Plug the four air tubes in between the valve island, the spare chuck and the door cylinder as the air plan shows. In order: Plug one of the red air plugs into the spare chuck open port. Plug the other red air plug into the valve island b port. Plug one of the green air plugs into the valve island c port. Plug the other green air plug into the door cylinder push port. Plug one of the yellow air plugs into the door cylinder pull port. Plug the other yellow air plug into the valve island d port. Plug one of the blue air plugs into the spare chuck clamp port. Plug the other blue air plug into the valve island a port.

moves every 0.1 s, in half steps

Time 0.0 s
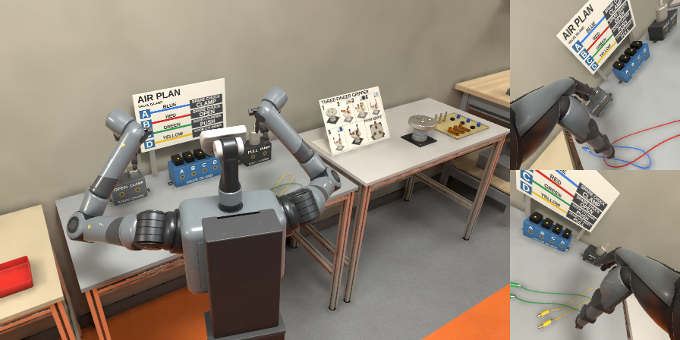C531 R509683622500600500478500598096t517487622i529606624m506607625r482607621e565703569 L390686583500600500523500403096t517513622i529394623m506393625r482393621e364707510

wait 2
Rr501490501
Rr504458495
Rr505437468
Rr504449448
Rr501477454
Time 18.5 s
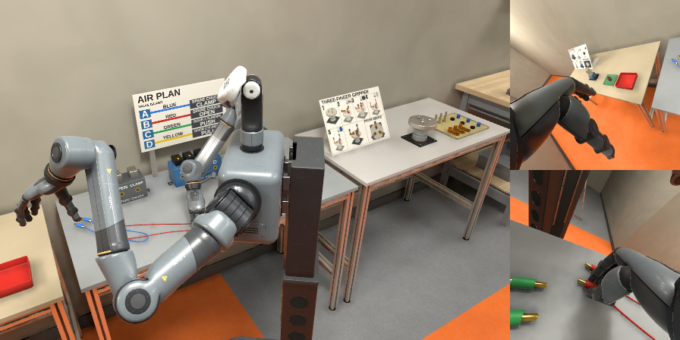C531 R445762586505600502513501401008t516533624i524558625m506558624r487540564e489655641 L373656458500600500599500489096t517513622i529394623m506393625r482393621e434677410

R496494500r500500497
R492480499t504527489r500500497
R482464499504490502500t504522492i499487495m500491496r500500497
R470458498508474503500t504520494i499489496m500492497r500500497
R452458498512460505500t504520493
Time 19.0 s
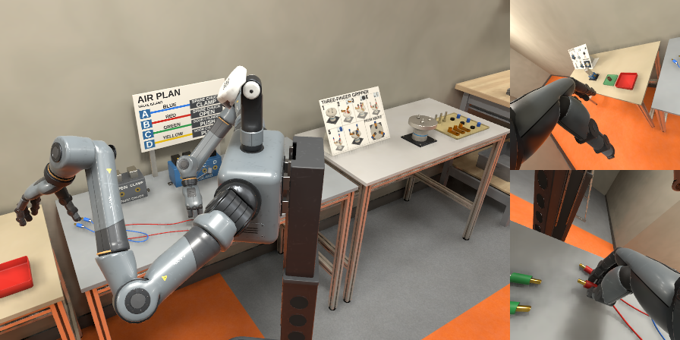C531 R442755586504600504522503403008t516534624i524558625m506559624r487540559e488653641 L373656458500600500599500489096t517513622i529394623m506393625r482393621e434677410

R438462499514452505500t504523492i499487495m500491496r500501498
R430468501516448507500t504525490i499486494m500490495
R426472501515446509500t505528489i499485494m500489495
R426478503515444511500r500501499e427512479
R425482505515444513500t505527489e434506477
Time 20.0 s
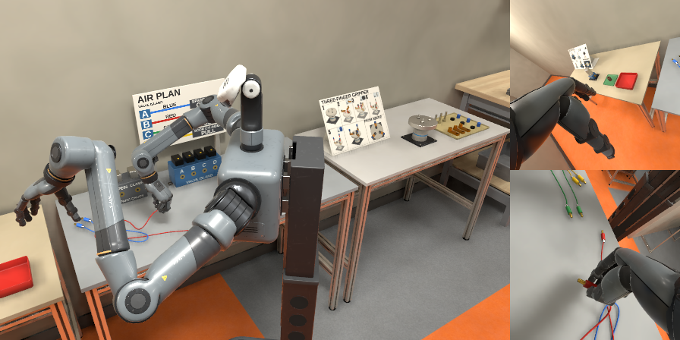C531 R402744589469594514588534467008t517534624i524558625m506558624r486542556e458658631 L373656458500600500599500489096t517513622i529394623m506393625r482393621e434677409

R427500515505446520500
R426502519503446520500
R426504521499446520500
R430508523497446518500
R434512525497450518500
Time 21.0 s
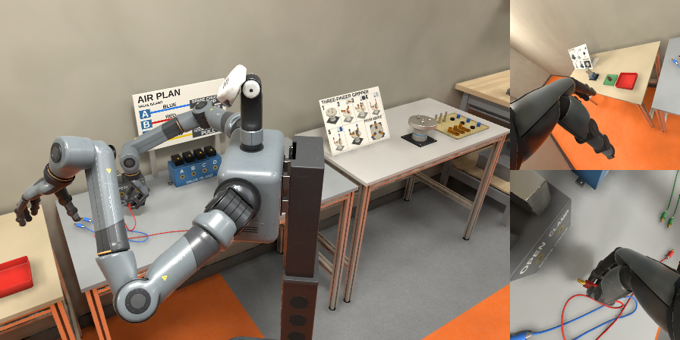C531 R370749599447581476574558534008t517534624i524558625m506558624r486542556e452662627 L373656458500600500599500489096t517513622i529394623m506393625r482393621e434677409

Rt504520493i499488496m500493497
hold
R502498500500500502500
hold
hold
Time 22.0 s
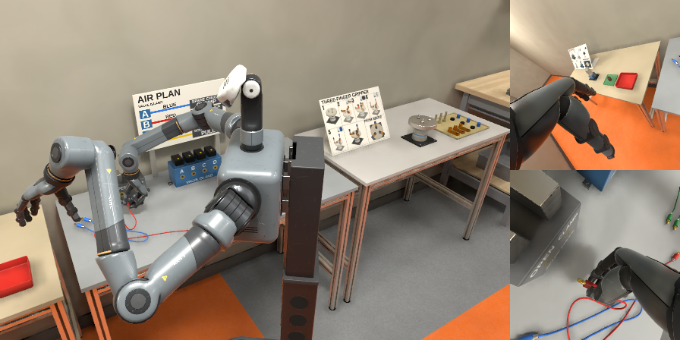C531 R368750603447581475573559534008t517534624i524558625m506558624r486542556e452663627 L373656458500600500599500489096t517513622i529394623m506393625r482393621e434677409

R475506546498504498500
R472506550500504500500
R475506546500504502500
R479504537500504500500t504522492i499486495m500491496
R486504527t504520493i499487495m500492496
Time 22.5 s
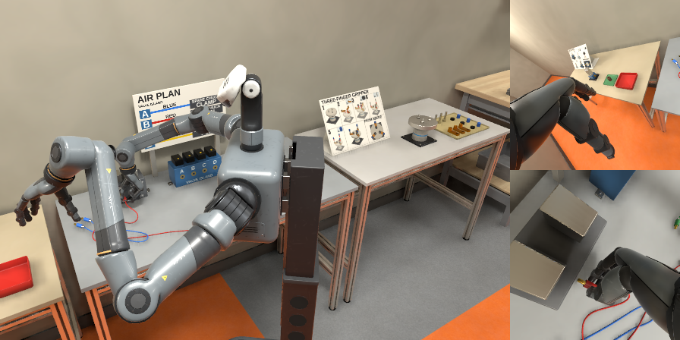C531 R362751614447581476575558531008t517534624i524558625m506558624r486542556e449666624 L373656458500600500599500489096t517513622i529394623m506393625r482393621e434677409

R489500519
R491500515
R491498511
R493498512
R493498514
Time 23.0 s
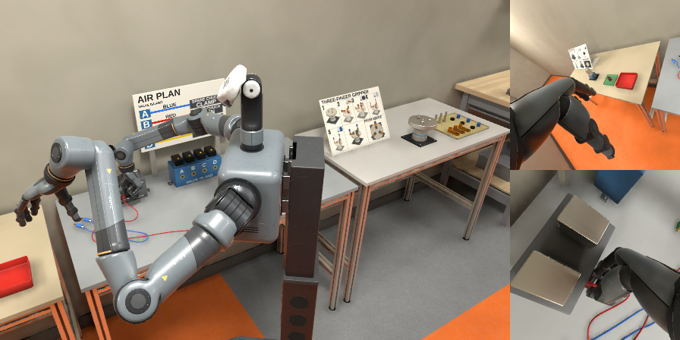C531 R360751618447581476575558531008t517534624i524558625m506558624r486542556e447667622 L373656458500600500599500489096t517513622i529394623m506393625r482393621e434677409

R491500515t504522492i499486495m500492496
R491500513500502502500t504525491i499485494m500491496
Rt505527489i499484493m500489495
hold
Ri499483493
hold
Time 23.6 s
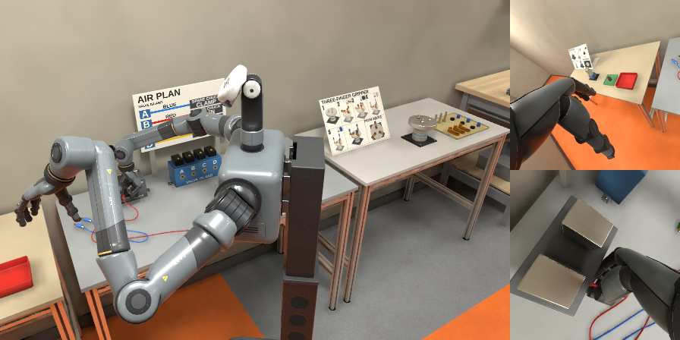C531 R359751619447581476575558530008t517534624i524558625m506558624r486542556e447667621 L373656457500600500599500489096t517513622i529394623m506393625r482393621e434677409

R493498512
R491498515
R489496517
R487496519
R484496521
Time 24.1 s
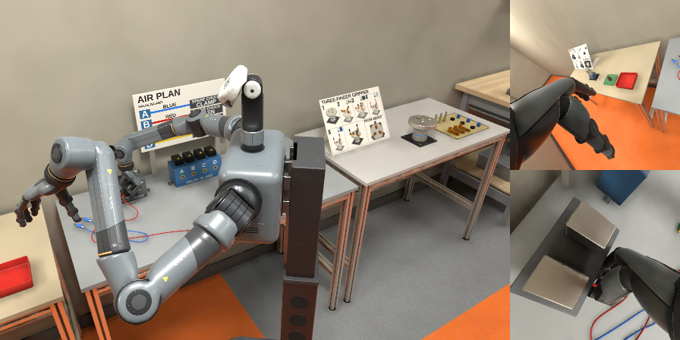C531 R358751620447581476575558530008t517534624i525559625m506559624r486542556e446668621 L374656457500600500599500490096t517513622i529394623m506393625r482393621e434677409

R487494519
R491496515
R491498513t504526489i499484494
R495498508
R500500500
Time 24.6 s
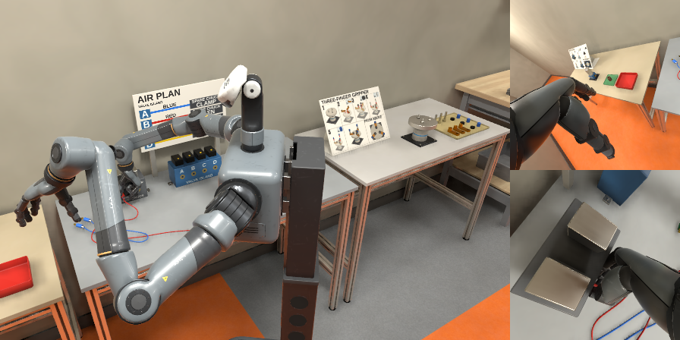C531 R358751620447581476575558530008t516535624i525559625m506559624r486542556e446668621 L373656457500600500599500489096t517513622i529394623m506393625r482393621e434677409

R502500496
R504500494
R504500494t503524490i499485494m500490495
Rt502520492i499487495m500492496
Rt503523491i499486495m500491496
R502500494t503526489i499485494m500490495
Rt502521493i499488496m500492497
R502500496t501507498i500496499m500497499
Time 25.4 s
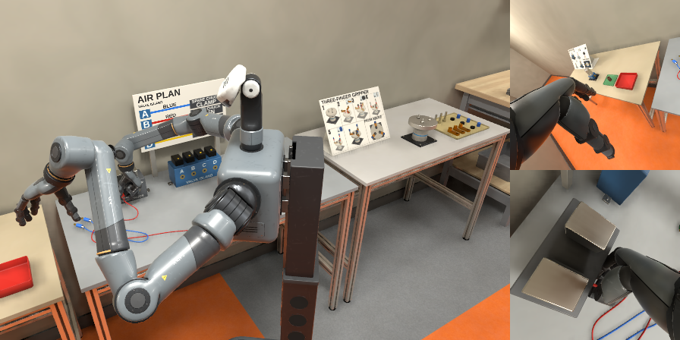C531 R358751620446581477575559530008t516534624i524558625m506558624r486542556e447667622 L373656458500600500599500489096t517513622i529394623m506393625r482393621e434677410

R500500498t500499500i500501500m500501500
R500500500t500499500i500501500m500501500
R498500500t500499500i500502500m500502500
Rt500498500i500502500m500502500
R500498500t500495499i501507499m500506499r500499502
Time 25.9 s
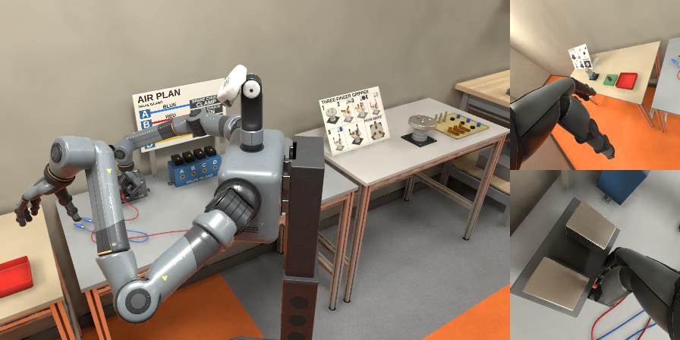C531 R358751620446581477575559530013t516531624i525561626m506561624r486542556e446667621 L373656458500600500599500489096t517513622i529394623m506393625r482393621e434677409

R510488497m500507500r500499505
R523478490t500497500i500504499m500504500r500499505
R542470479502508498500m500500501r500499506
R558466468502518494500t500501500i500499500r500499505
R573466455503532488500m500499500r500499504
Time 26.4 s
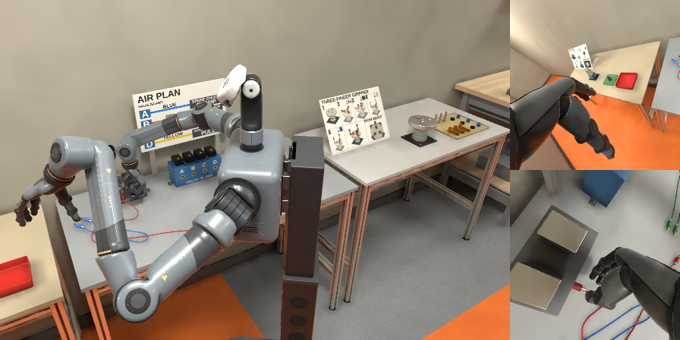C531 R366745616446582481578557526022t516527624i525566624m506566625r487540564e453662627 L373656458500600500599500489096t517513622i529394623m506393625r482393621e434677409

R580470448503544484500
R582478444503550482500r500500501
R584484444503552480500r500500501e511480509
R584490446502554478500e510484507
R580492448498556478500
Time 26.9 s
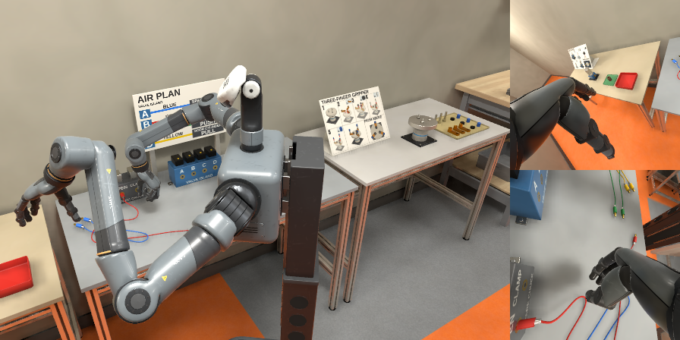C531 R388740602456590506589545490021t517528623i525566625m506565624r487540567e458655632 L373656458500600500599500489096t517513622i529394623m506393625r482393621e434677410

R578496450495556480500
R578498452495556480500
R578502452493556479500
R576504453491556481500
R573508455489556483500
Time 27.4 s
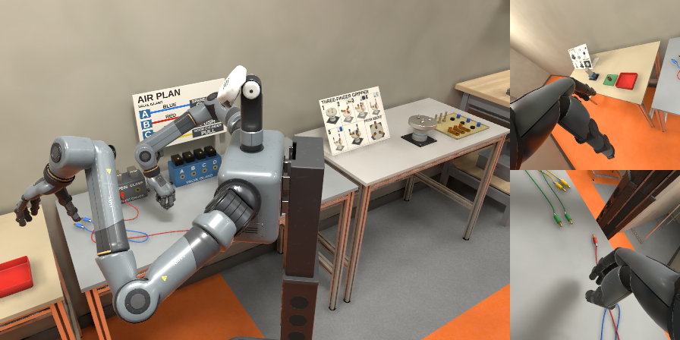C531 R410740589479596519578528444021t517528623i525566625m506565624r487540567e464655634 L373656458500600500599500489096t517513622i529394623m506393625r482393621e434677410

R573510459487556483500
R573514461485558485500
R573516463483558487500
R571520467483556489500
R564524473483554491500
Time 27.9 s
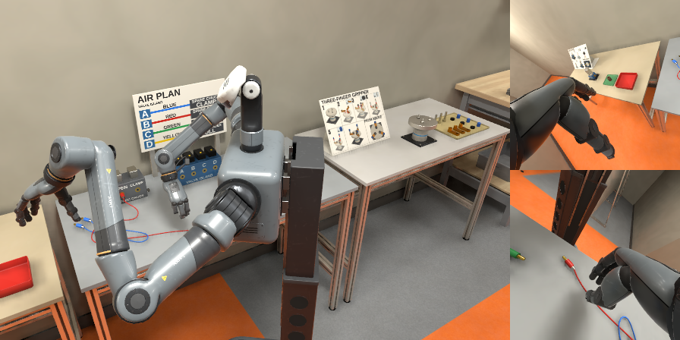C531 R430744579499599512541511410021t516528623i525566625m506565624r487540567e477654639 L373656458500600500599500489096t517513622i529394623m506393625r482393621e434677410

R554528478484546493500
R543528485486538495500
R529526492490526497500
R518524497494514500500
R510516499
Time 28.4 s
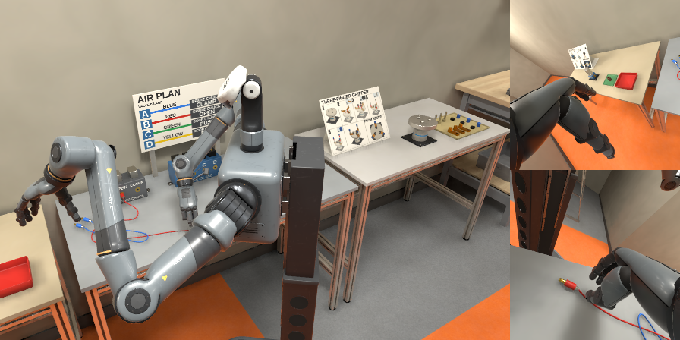C531 R440751575505600501513500401021t517528623i525566625m506565624r487540567e487653641 L373656458500600500599500489096t517513622i529394623m506393625r482393621e434677410

hold
hold
hold
hold
R508504503
R516510503
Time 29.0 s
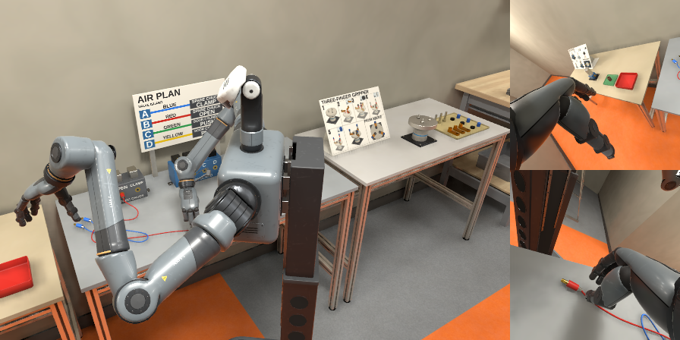C531 R442752575505600500513500401021t516528623i525566625m506565624r487540567e487654641 L373656458500600500599500489096t517513622i529394623m506393625r482393621e434677410

R522518504502498500500
R524526502
R520530501
R514530501
R508526501
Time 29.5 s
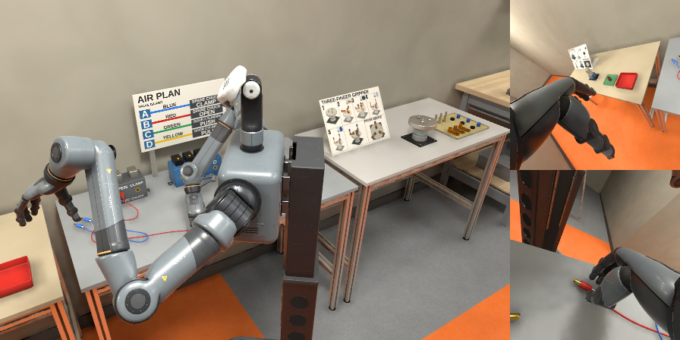C531 R446759575505600501513501401021t516528623i525566625m506565624r487540567e488656641 L373656458500600500599500489096t517513622i529394623m506393625r482393621e434677410

R504522500
R502516500
R500510500
hold
hold
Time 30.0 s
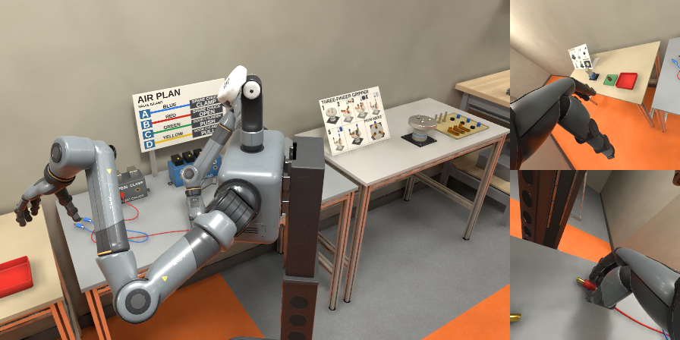C531 R447762575505600501514501401021t517528623i525566625m506565624r487540567e487658641 L373656458500600500599500489096t517513622i529394623m506393625r482393621e434677410

Rm500501501
hold
Rt500502500i500497500m500499501
Rt500504500i500495500m500496501
hold
Rt500504500i500495500m500496500
R500506504t500504500i500495500m500496500
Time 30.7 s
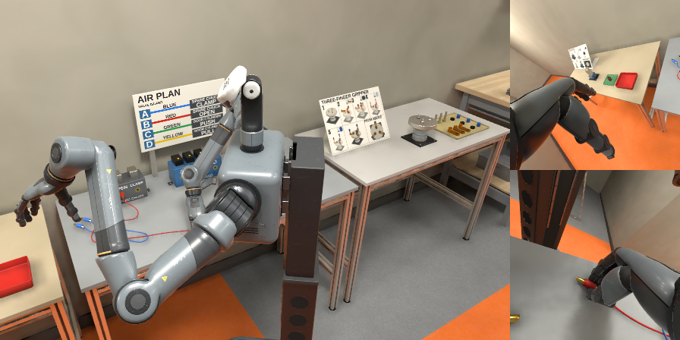C531 R447762575505600501514500401012t517532623i525560625m506560624r487540567e487658641 L373656457500600500599500489096t517513622i529394623m506393625r482393621e434677410

Rt500501500i500497500m500496500
Rt500498500i500500499m500496500
Rt501504499i500496499m500499500
Rt502515496i499491498m500496498r500500498
Rt503524492i499487496m500492496r500500497
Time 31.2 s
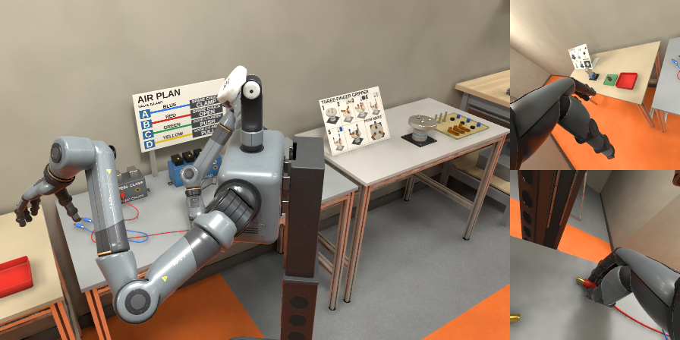C531 R447762575505600501514501401008t517533623i525559625m506558624r487540566e487658641 L373656457500600500599500489096t517513622i529394623m506393625r482393621e434677410

R500504504t503526490i499486495m500490495
R500490506t503525490i499485494m500489495r500500497
R499474510500496500500r500500497
R499460518502482500500t504525490r500500497
R502456528504468500500i499485494m500489495r500500497
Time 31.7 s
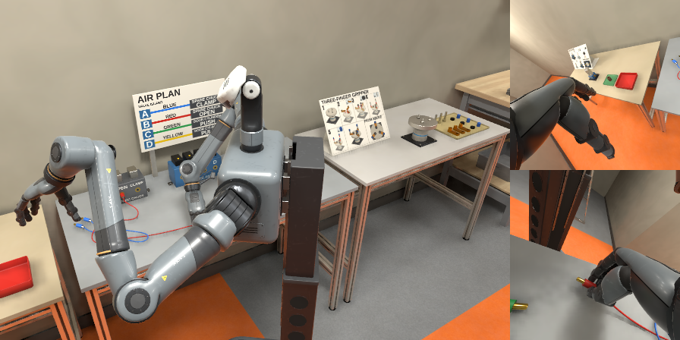C531 R447756579504600503522502402007t516534623i525558625m506557624r487540561e489655641 L373656458500600500599500489096t517513622i529394623m506393625r482393621e434677410

R501456542506454500500
R500460554506446502500t504526490i499484494r500501497
R499468564506440502500
R499474568506438502500
R501478570506438504500m500488495r500501499e494480498
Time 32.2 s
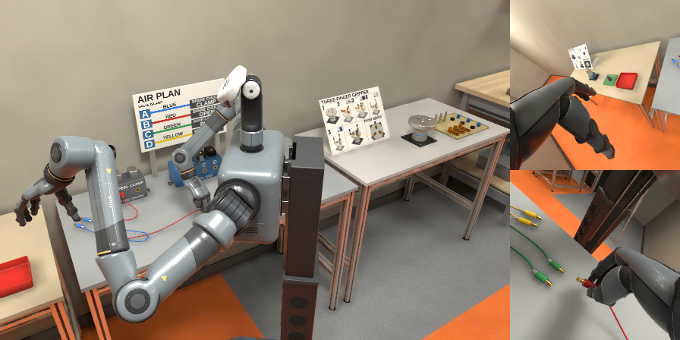C531 R447747594498600508567507426007t516534623i525559625m506557624r487541558e489649641 L373656458500600500599500489096t517513622i529394623m506393625r482393621e434677410

R501484572506438504500
R501488574504438504500
R500490576504438506500
R498494578504438506500
R498496576504438506500
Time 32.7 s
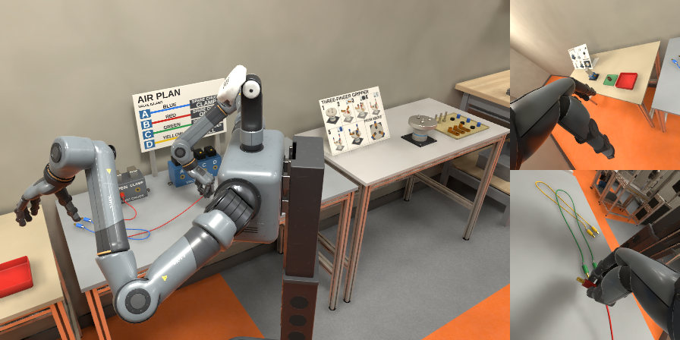C531 R446744614488599507596513475007t516534623i525558625m506557625r487542557e490644640 L373656458500600500599500489096t517513622i529394623m506393625r482393621e434677409

R496500578502438506500
R496504578501440508500
R496508578499442508500
R495510574500444506500
R491512564500452504500
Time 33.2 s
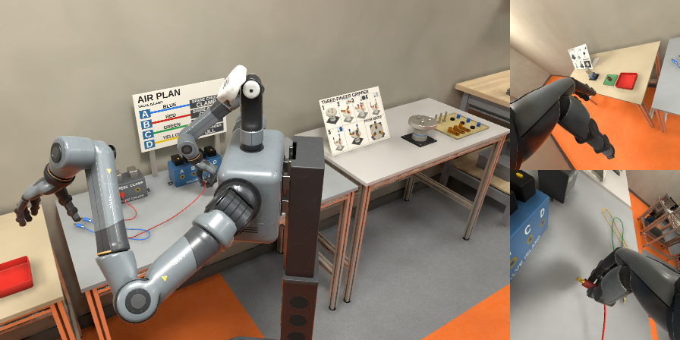C531 R445745634480598498594519527007t516534623i525558625m506557625r487542557e495640640 L373656458500600500599500489096t517513622i529394623m506393625r482393621e434677409

R490514551500462504500
R491514539500474504500
R492512527500484502500
R495508514
hold
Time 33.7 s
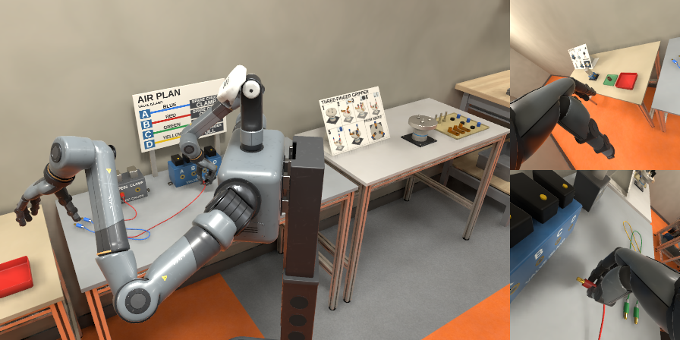C531 R443748642480598494588521543007t516534623i525558625m506557625r487542557e495640640 L373656458500600500599500489096t517513622i529394623m506393625r482393621e434677409

hold
hold
hold
R493502510
R484504523
R477506536
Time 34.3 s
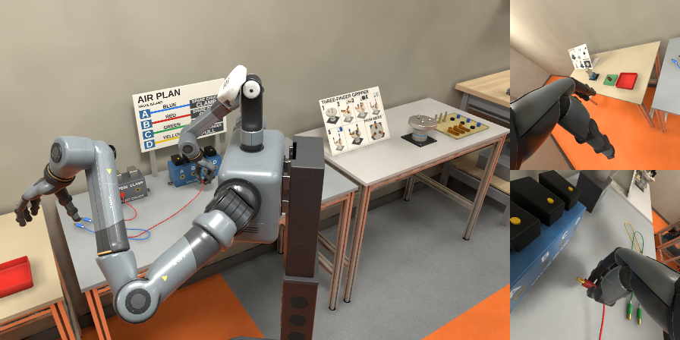C531 R441749645480598494588521543007t516534623i525558625m506557625r487542557e495641640 L373656458500600500599500489096t517513622i529394623m506393625r482393621e434677409

R473506544
R471508546498498500500
R473506544
R479504537
R484502527
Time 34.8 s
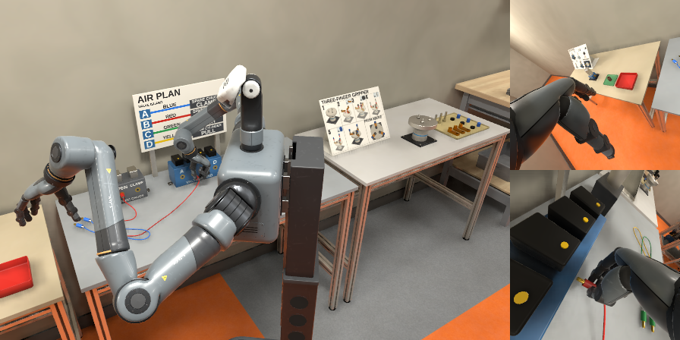C531 R434751656480598492588521543007t516534623i525558625m506557625r487542557e490645641 L373656458500600500599500489096t517513622i529394623m506393625r482393621e434677409

R489500517
R491500513
R491500513
R491500513
R491498513
